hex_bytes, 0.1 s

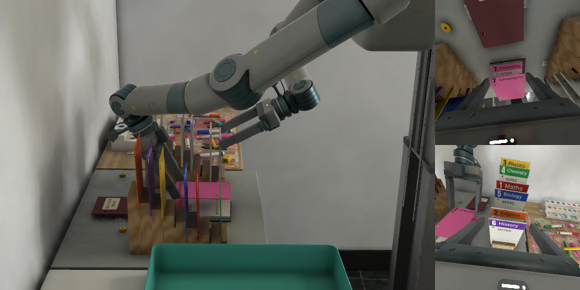R 23 613 1757, -88 47 -1, -1 0 100, 128. L -100 682 1560, 48 88 -2, 3 1 100, 104. Base. Camera 760, 0 34 94, 100 -1 0

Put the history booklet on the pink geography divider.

80080080080080080000380A81380A800800800406800800800
